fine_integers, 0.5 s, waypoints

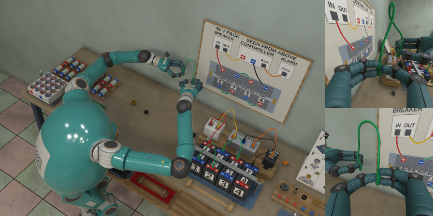R 612 -38 359, 66 73 -14, 75 -66 9, 3, tips 0 -12 129, 12 7 130, -12 8 131. L 611 48 347, 66 -73 -15, -74 -67 -2, 3, tips 0 11 130, 12 -8 130, -12 -11 131. Base. Camera -217 -1150 1603, 35 59 -73, 89 -46 5
61200,-3772,35888,-18509,-9250,-16733,312,0,-1237,12877,1152,747,13046,-1151,824,13094,61065,4792,34701,18721,-8509,16238,339,0,1135,12980,1151,-755,13001,-1152,-1072,13122,0,0,0

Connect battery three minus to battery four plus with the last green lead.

61202,-3846,35910,-18489,-9271,-16764,0,0,917,11191,1152,-1171,11676,-1152,-1279,11663,61063,4733,34723,18725,-8510,16238,0,0,-1114,11100,1151,1026,11769,-1151,1109,11687,-410,-2012,161
